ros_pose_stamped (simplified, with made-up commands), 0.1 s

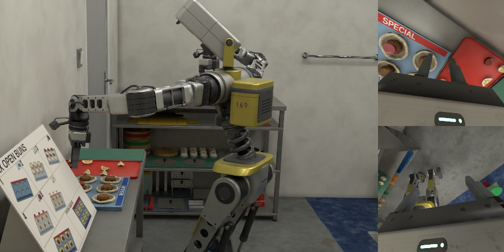R 275 -279 1135, 0 0 -100, -1 -100 0, 110. L 369 501 930, 7 9 -99, 76 -65 0, 40. Camera -813 1714 1429, 50 -84 -21, -86 -52 3
right_pose: {position: {x: 0.2754, y: -0.2793, z: 1.1346}, orientation: {x: -1.000, y: 0.004, z: 0.000, w: 0.001}}
right_gripper: {position: 0.1100}
left_pose: {position: {x: 0.3694, y: 0.5011, z: 0.9295}, orientation: {x: -0.906, y: -0.418, z: -0.053, w: 0.027}}
left_gripper: {position: 0.0401}

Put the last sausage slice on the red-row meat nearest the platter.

right_pose: {position: {x: 0.2755, y: -0.2794, z: 1.1346}, orientation: {x: -1.000, y: 0.004, z: 0.000, w: 0.001}}
left_pose: {position: {x: 0.4097, y: 0.4711, z: 0.9274}, orientation: {x: -0.924, y: -0.374, z: -0.076, w: 0.029}}
